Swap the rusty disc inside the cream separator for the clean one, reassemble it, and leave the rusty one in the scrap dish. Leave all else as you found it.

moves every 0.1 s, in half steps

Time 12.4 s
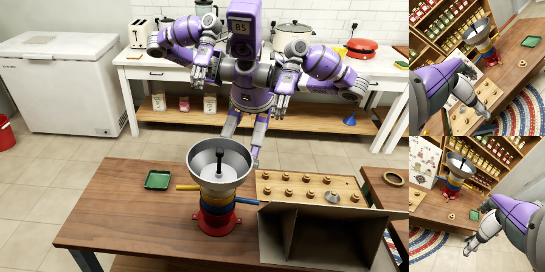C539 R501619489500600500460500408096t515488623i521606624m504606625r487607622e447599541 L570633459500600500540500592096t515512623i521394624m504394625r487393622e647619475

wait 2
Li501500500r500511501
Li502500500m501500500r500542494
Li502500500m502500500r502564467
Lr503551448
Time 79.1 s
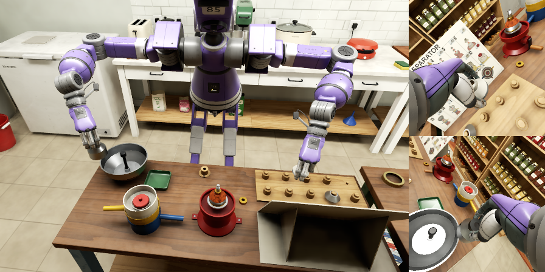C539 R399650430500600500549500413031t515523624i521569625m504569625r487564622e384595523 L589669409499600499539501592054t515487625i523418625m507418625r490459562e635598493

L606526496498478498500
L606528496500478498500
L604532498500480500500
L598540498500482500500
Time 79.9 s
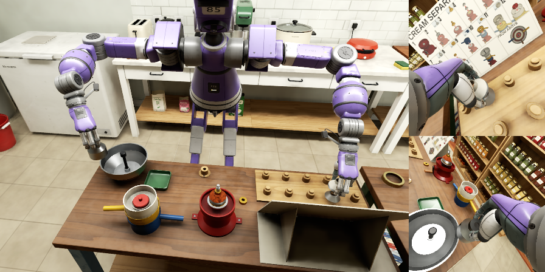C539 R399650430500600500549500413031t515523624i521569625m504569625r487564622e384595523 L624689408500600499516501599054t515487625i523418625m507418625r490459562e635600493

L500526500
hold
L500500500
hold
L500502500
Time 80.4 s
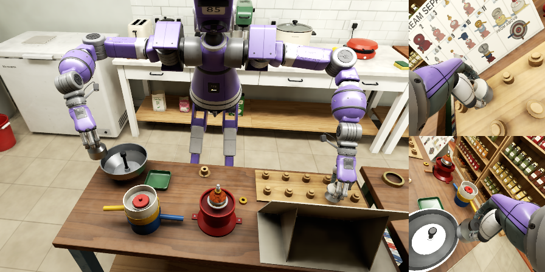C539 R399650430500600500549500413031t515523624i521569625m504569625r487564622e384595523 L624692408500600499516501599054t515487625i523418625m507418625r490459562e635602492

L502512498
L504522498
L504522500
L502520500
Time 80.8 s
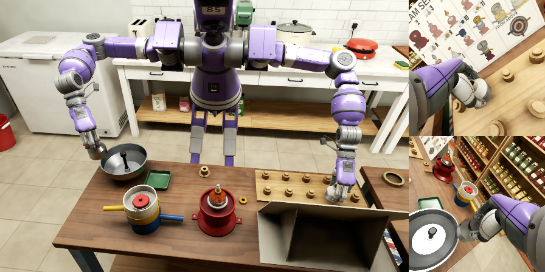C539 R399650430500600500549500413031t515523624i521569625m504569625r487564622e384595523 L625696408500600499516501599054t515487625i523418625m507418625r490459562e635604491

L502518500
L500516500
L500516500
Rt500515497m500495499 L500514500
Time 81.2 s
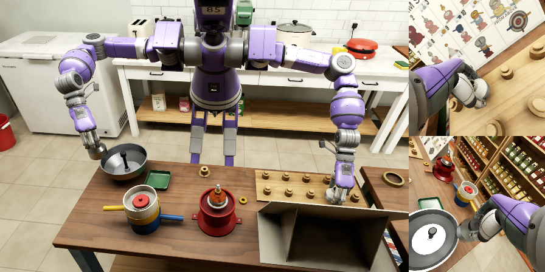C539 R399650430500600500549500413031t515523624i521569625m504569625r487564622e384595523 L625700408500600499516501599054t515487625i523418625m507418625r490459562e634606490

L500508500
hold
hold
Lt500497500i501502500
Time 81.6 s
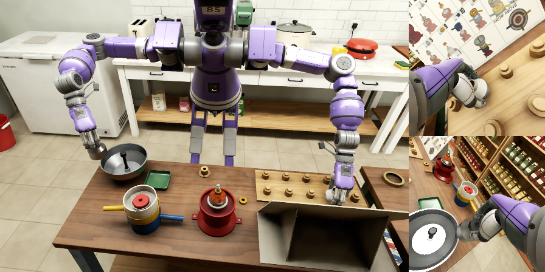C539 R399650430500600500549500413031t514523624i521569625m504569625r487564622e384595523 L625701408500600499516501599054t515487625i523418625m507418625r490459562e634606489

Lt500499500i500501500m500501500
Lt500501500i500499500m500499500
Lt500501500
Lt500502500i500498500m500498500
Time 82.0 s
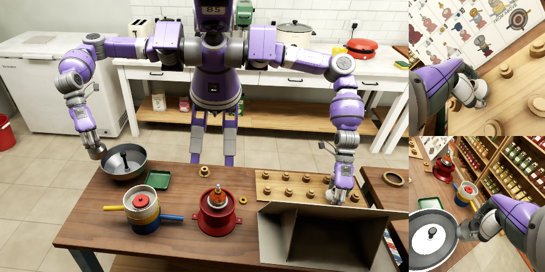C539 R399650430500600500549500413031t514523624i521569625m504569625r487564622e384595523 L625701408500600499516501599056t515488625i524418625m507417625r490459562e634606489

Lt500503500i500497500m500497500
Lt500504500i500496500m500496500
Lr500501502
Lm500499500r500501503
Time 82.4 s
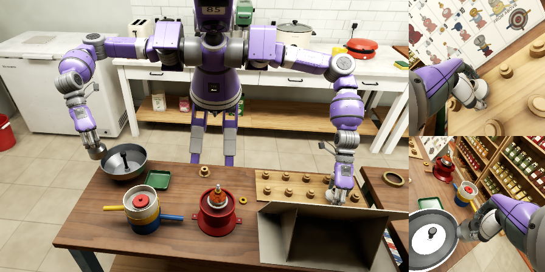C539 R399650430500600500549500413031t514523624i521569625m504569625r487564622e384595523 L625701408500600499516501599064t514492625i524414625m507413625r490459563e634606489

Lr500501503
L500498500r500500502
L500480500
L500456500r500500501
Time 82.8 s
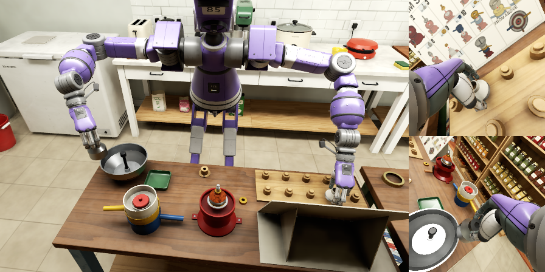C539 R399650430500600500549500413031t514523624i521569625m504569625r487564622e384595523 L625699408500600499516501599064t515492625i524413625m507413625r490460565e634605490

Rt502515496i499490497 L494430500
L486414501
L458420501
L426440502
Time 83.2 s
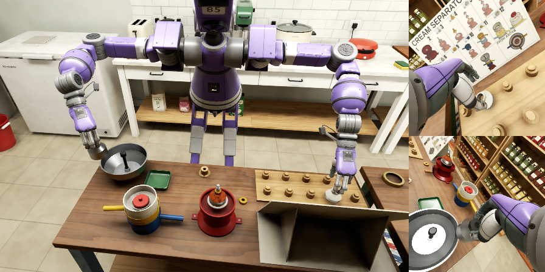C539 R399650430500600500549500413031t515523624i521569625m504569625r487564622e384595523 L621683408500600499516501599064t515492625i524413625m507413625r490460566e636597495

L404454504
L400460502
L396462502
L396464504
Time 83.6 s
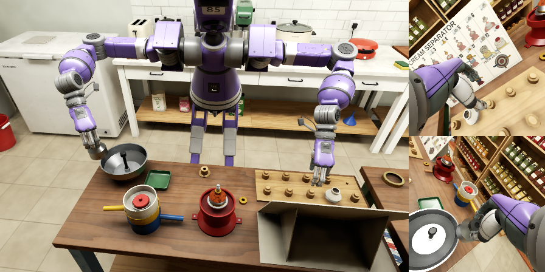C539 R399650430500600500549500413031t515523624i521569625m504569625r487564622e384595523 L596673409500600499516501599064t515492625i524413625m507413625r490460566e636597495

L396464504
L396466502
L396466502
L398464504
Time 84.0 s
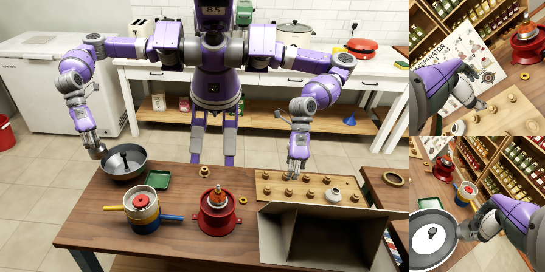C539 R399650430500600500549500413031t515523624i521569625m504569625r487564622e384595523 L574665409500600499516501599064t515492625i524413625m507413625r490460566e634604486

L398464504e472542432
L396464500500502500500e463540420
L397468494500506500500
L397474486500512500500
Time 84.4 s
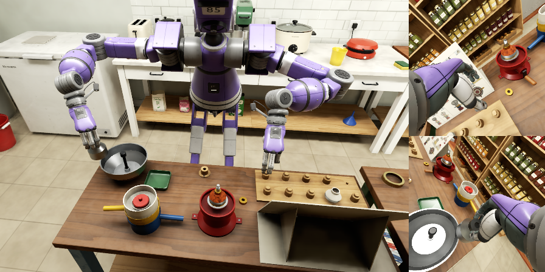C539 R399650430500600500549500413031t515523624i521569625m504569625r487564622e384595523 L554658409500600498518501598064t515492625i524413625m507413625r490460566e626613469

L398478474500518500500
L400482464500526500500
L407490454500532502500e434512434
L413496445500536502500
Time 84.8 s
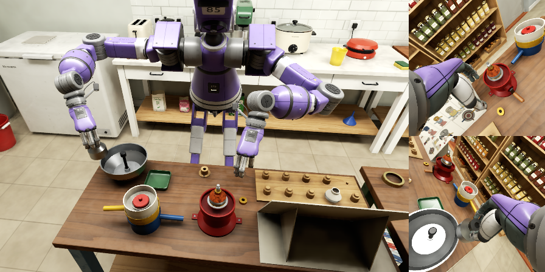C539 R399650430500600500549500413031t515523624i521569625m504569625r487564622e384595523 L532654402500600499536501593064t515492625i524413625m507413625r490460566e610619452

L420498443500536500500
L425502444498536500500
L433516448498534502500
L445538459498528502500
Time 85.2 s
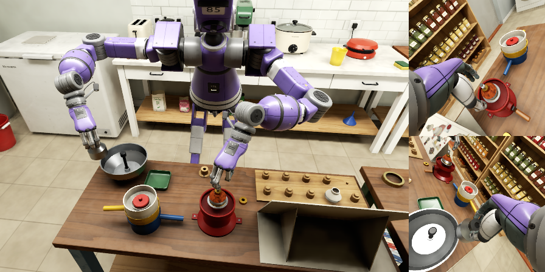C539 R399650430500600500549500413031t515523624i521569625m504569625r487564622e384595523 L513656389499600499561501579064t515492625i524413625m507413625r490460566e596621442

L468556474498518502500
L489568491
L502558500500500500500
L504542502
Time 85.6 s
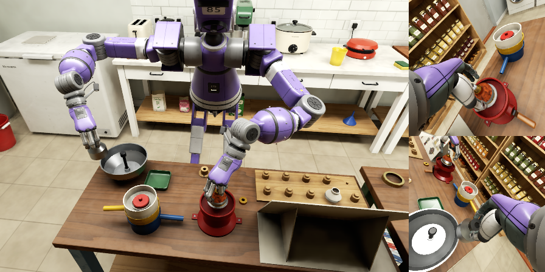C539 R399650430500600500549500413031t515523624i521569625m504569625r487564622e384595523 L510668387499600499566501575064t515492625i524413625m507413625r490460566e592626442

L502530502e504506506
L500526502
L500514500
L500508500
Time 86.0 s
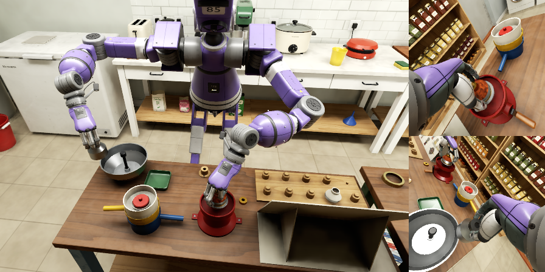C539 R399650430500600500549500413031t515523624i521569625m504569625r487564622e384595523 L511673387499600499565501576064t515492625i524413625m507413625r490460566e592628443

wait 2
Li500502500m500502500
Lt500496500i500505500m500505500
Lm500505500
Li500504500m500504500
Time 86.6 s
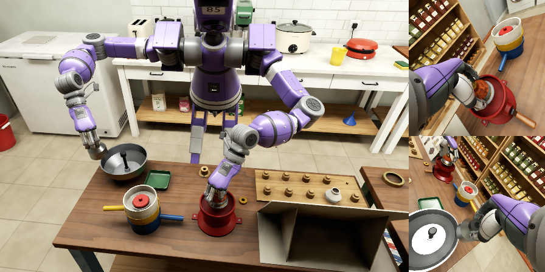C539 R399650430500600500549500413031t515523624i521569625m504569625r487564622e384595523 L510673387499600499565501576058t515490625i524417625m507417626r490460566e592628443

Lt500501500i500501500m500501500
Lt500498500i500501500m500502500r500500499
Lr500500498
Li500501500
Li500502500r500499498
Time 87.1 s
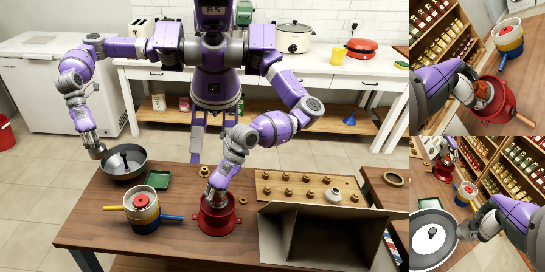C539 R399650430500600500549500413031t515523624i521569625m504569625r487564622e384595523 L511673387499600499565501576055t515489625i524419625m507419626r490459563e592628443

Lt500498500
Lm500502500
Lt500497500r500500499
L500494500
L500486500m500502499
L502488500
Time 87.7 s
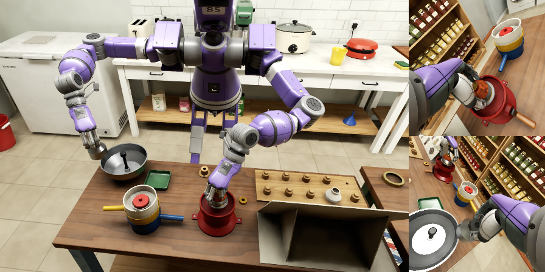C539 R399650430500600500549500413031t515523624i521569625m504569625r487564622e384595523 L511672387499600499565501576055t515489625i524420625m507419626r490459562e592627443

hold
L500498500
hold
hold
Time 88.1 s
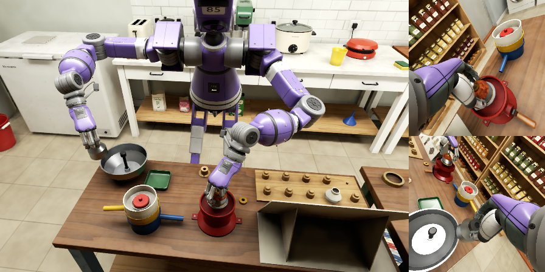C539 R399650430500600500549500413031t515523624i521569625m504569625r487564622e384595523 L511671387499600499565501576055t515489625i524420625m507419625r490459562e592627442

hold
L500486500
L500468500
L500446500
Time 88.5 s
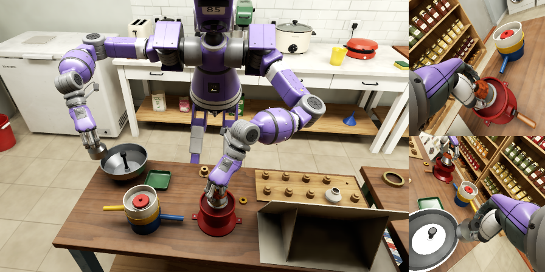C539 R399650430500600500549500413031t515523624i521569625m504569625r487564622e384595523 L511669387499600499565501576055t515489625i524420625m507419625r490459562e592626442

L496434504
L477438519
L452450537
L433474550
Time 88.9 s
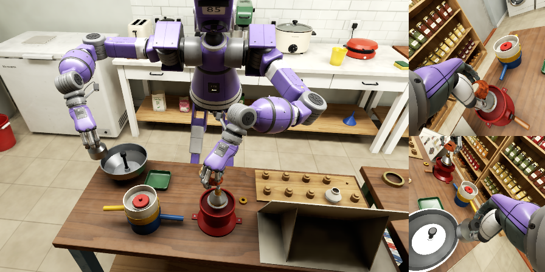C539 R399650430500600500549500413031t515523624i521569625m504569625r487564622e384595523 L507656390499600499565501576055t515489625i524420625m507419625r490459562e590621439

L421494559e451502481
L416504565e443506481
L416504565e435510482
L414504565e429512484
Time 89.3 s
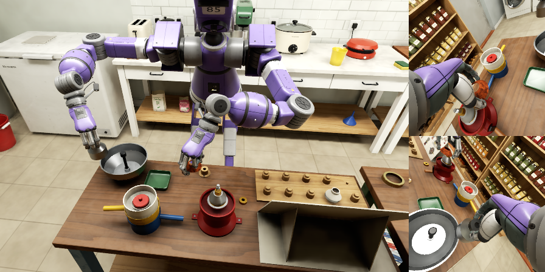C539 R399650430500600500549500413031t515523624i521569625m504569625r487564622e384595523 L487655405499600499565501576055t515489625i524420625m507419625r490459562e577623435

L418502563e425510488
L416502565e419508493
L418506565e418508499
L418514563500502500500e418512505
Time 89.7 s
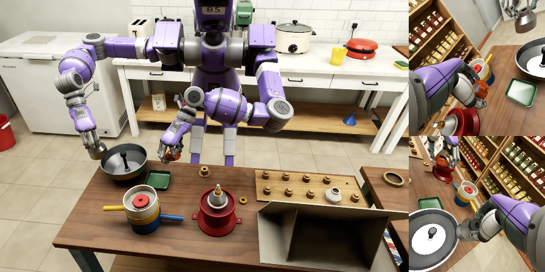C539 R399650430500600500549500413031t515523624i521569625m504569625r487564622e384595523 L471655417499600499565501576055t515489625i524420625m507419625r490459562e559625433

L422526561500504500500e423518511
L431550554500508500500e437526516
L445570543500510502500e457534521
L464586528500512502500e479540523
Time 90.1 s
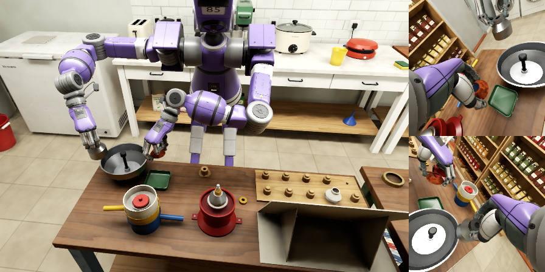C539 R399650430500600500549500413031t515523624i521569625m504569625r487564622e384595523 L454665430499600499569501572055t515489625i524420625m507419625r490459562e545630436

L479600517500514500500e495544522
L492602506500516500500e507540520
L498592502500514502500e513536519
L502572500500510502500
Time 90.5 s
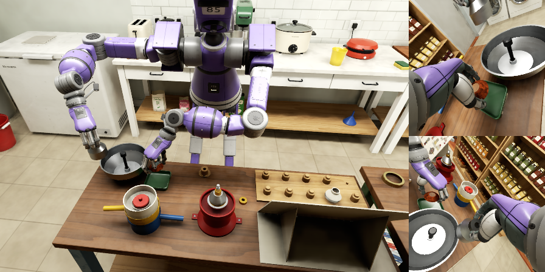C539 R399650430500600500549500413031t515523624i521569625m504569625r487564622e384595523 L451687433499600499577501564055t515489625i524420625m507419625r490459562e545639441

L502550500500508500500
L500526500
L500508500
hold
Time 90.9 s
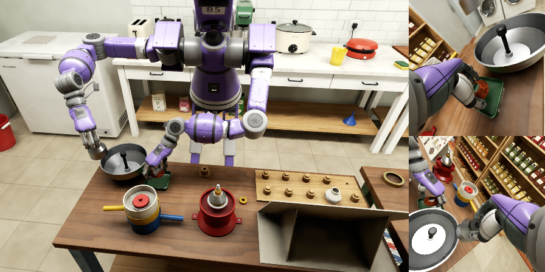C539 R399650430500600500549500413031t515523624i521569625m504569625r487564622e384595523 L451694433499600499579501562055t515489625i524420625m507419625r490459562e546641443

hold
L500516500
L498534500
L498538500
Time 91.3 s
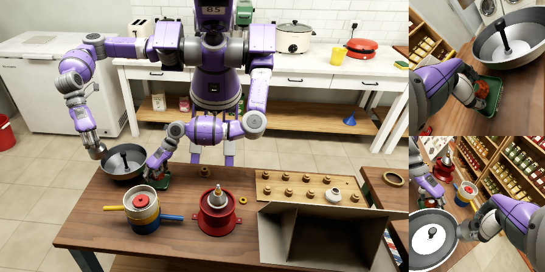C539 R399650430500600500549500413031t515523624i521569625m504569625r487564622e384595523 L451698433499600499579501562055t515489625i524420625m507419625r490459562e546643444

L500532500
L500526500
L500518500
L500510500
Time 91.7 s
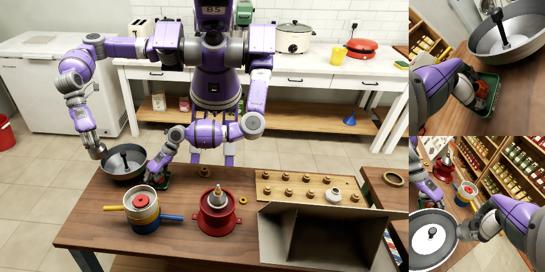C539 R399650430500600500549500413031t515523624i521569625m504569625r487564622e384595523 L451703433499600499579501562055t515489625i524420625m507419625r490459562e545645446

hold
L500500500
hold
Lt500498500m500501500
Lt500499500i500501500
Lt500501500i500499500m500499500
